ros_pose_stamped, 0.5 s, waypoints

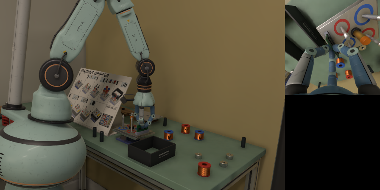R 287 -163 90, 2 0 -100, 87 50 2, 0, tips 0 -9 146, 7 4 145, -7 3 145. Base. Camera -556 -921 472, 72 66 -22, 68 -73 5
pose: {position: {x: 0.2871, y: -0.1635, z: 0.0904}, orientation: {x: 0.499, y: 0.866, z: 0.003, w: 0.010}}
gripper: {position: 0.0000}
thumb: {thumb_x: 0.0000, thumb_y: -0.0085, thumb_z: 0.1456}
index: {index_x: 0.0065, index_y: 0.0041, index_z: 0.1453}
middle: {middle_x: -0.0071, middle_y: 0.0029, middle_z: 0.1451}
base: {forward: 0.0000, left: 0.0000, turn_left: 0.000}

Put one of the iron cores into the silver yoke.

pose: {position: {x: 0.2868, y: -0.1632, z: 0.0909}, orientation: {x: 0.499, y: 0.866, z: 0.002, w: 0.011}}
gripper: {position: 0.0146}
thumb: {thumb_x: 0.0000, thumb_y: -0.0154, thumb_z: 0.1466}
index: {index_x: 0.0132, index_y: 0.0081, index_z: 0.1463}
middle: {middle_x: -0.0132, middle_y: 0.0076, middle_z: 0.1466}
base: {forward: 0.0001, left: 0.0000, turn_left: 0.000}
